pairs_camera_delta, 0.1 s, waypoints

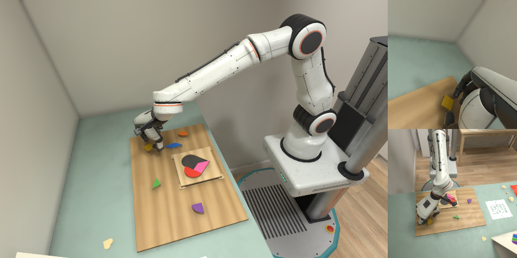R -172 65 857, 5 75 66, -70 -44 56, 21, tips 24 37 155, 24 96 157, 9 62 105, -14 57 94, -30 56 85. Base. Camera 649, -3 -75 -66

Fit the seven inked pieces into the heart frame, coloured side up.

position x=-10 y=+2 z=+8 rotation rx=+0.3 ry=-0.4 rz=+0.9 grip=-1 thumb thumb_x=+0 thumb_y=+0 thumb_z=+0 index index_x=+0 index_y=+0 index_z=+0 middle middle_x=+0 middle_y=+0 middle_z=+0 little little_x=+0 little_y=+0 little_z=+0 | base forward=+1 left=+0 turn_left=+0.0
